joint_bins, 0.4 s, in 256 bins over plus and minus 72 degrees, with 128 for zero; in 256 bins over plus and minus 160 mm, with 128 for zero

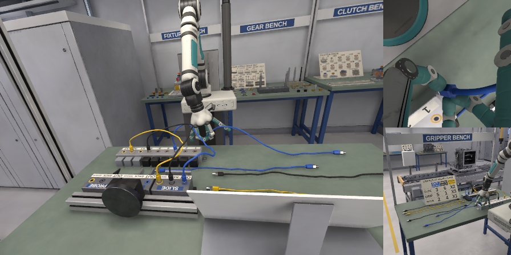R joints 2 11 137 25 35 -19, 417 51 80, 1 24 -97, 100 -6 0, 11, tips 0 -16 133, 100 -32 140, 7 11 130, -5 12 132, -90 -29 145. Torso joints 659. Base. Camera 1152 87 473, -90 -14 -41, -10 99 -11

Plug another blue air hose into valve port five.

147 113 137 133 137 116 0 128 128 128 128 128 128 128 128 128 128 128 128 128 128 128 128 128 128 128
